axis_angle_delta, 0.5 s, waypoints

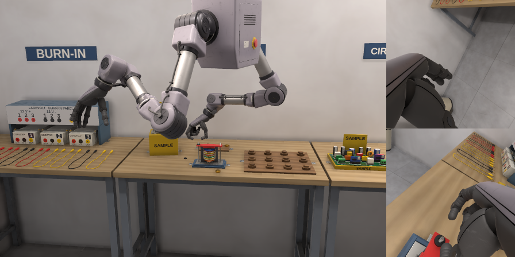R 277 -250 123, -8 14 -99, 92 38 -2, 22, tips 15 20 110, 23 71 110, 5 43 73, -11 40 65, -27 38 58. L 361 395 351, -16 28 -95, -99 -2 16, 96, tips 15 12 123, 26 -105 124, 5 -106 125, -16 -106 122, -40 -102 103. Base. Camera -600 1405 686, 46 -85 -26, -88 -47 -2

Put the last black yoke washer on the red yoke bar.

right position: 8.9 -4.1 -6.8; rotation: -0.24 -0.21 0.95 25.2; gripper: 2.2; thumb: 0.0 0.1 -0.1; index: 0.0 0.2 0.0; middle: 0.0 0.0 0.1; ring: 0.0 0.0 0.1; little: 0.0 0.0 0.1
left position: 0.0 0.0 0.0
base: 0.0 0.0 0.0
